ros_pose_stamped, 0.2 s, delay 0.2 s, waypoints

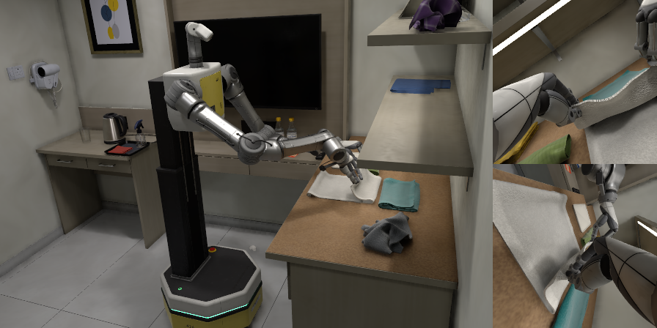R 789 4 89, 51 11 -85, -21 98 0, 0, tips 18 47 132, 26 54 136, 7 48 134, -11 51 131. L 791 215 92, 58 -11 -81, -81 6 -58, 0, tips 18 -49 133, 24 -61 137, 5 -56 135, -11 -51 132. Base. Camera 1053 -1789 887, -37 85 -36, 92 37 -7
right_pose: {position: {x: 0.7894, y: 0.0038, z: 0.0888}, orientation: {x: -0.104, y: 0.957, z: 0.027, w: 0.270}}
right_gripper: {position: 0.0000}
right_thumb: {thumb_x: 0.0182, thumb_y: 0.0469, thumb_z: 0.1316}
right_index: {index_x: 0.0263, index_y: 0.0537, index_z: 0.1356}
right_middle: {middle_x: 0.0074, middle_y: 0.0479, middle_z: 0.1337}
right_ring: {ring_x: -0.0111, ring_y: 0.0515, ring_z: 0.1315}
left_pose: {position: {x: 0.7911, y: 0.2150, z: 0.0924}, orientation: {x: -0.641, y: 0.703, z: -0.246, w: 0.185}}
left_gripper: {position: 0.0000}
left_thumb: {thumb_x: 0.0184, thumb_y: -0.0489, thumb_z: 0.1326}
left_index: {index_x: 0.0237, index_y: -0.0614, index_z: 0.1367}
left_middle: {middle_x: 0.0051, middle_y: -0.0557, middle_z: 0.1349}
left_ring: {ring_x: -0.0110, ring_y: -0.0511, ring_z: 0.1315}
base: {forward: 0.0000, left: 0.0000, turn_left: 0.000}

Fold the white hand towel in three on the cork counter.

right_pose: {position: {x: 0.7751, y: 0.0046, z: 0.0794}, orientation: {x: -0.115, y: 0.963, z: 0.030, w: 0.243}}
right_thumb: {thumb_x: 0.0200, thumb_y: 0.0698, thumb_z: 0.1203}
right_index: {index_x: 0.0197, index_y: 0.0346, index_z: 0.1268}
right_middle: {middle_x: 0.0060, middle_y: 0.0419, middle_z: 0.1300}
right_ring: {ring_x: -0.0111, ring_y: 0.0522, ring_z: 0.1315}
left_pose: {position: {x: 0.7770, y: 0.2158, z: 0.0821}, orientation: {x: -0.638, y: 0.702, z: -0.253, w: 0.190}}
left_thumb: {thumb_x: 0.0211, thumb_y: -0.0741, thumb_z: 0.1196}
left_index: {index_x: 0.0210, index_y: -0.0387, index_z: 0.1269}
left_middle: {middle_x: 0.0054, middle_y: -0.0466, middle_z: 0.1301}
left_ring: {ring_x: -0.0110, ring_y: -0.0524, ring_z: 0.1315}
